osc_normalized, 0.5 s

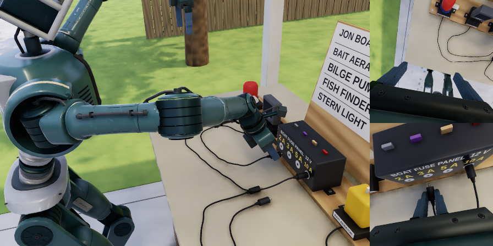R 632 -219 905, 49 -3 -87, -7 -100 0, 16. L 501 208 1212, 0 0 -100, 0 -100 0, 110. Base. Camera 186 -929 1496, 21 84 -50, 96 -28 -7

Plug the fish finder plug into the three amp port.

[0.059, -0.020, -0.051, -0.001, 0.000, 0.008, 1.00, 0.000, 0.000, 0.000, 0.000, 0.000, 0.000, -1.00, 0.000, 0.000, 0.000]
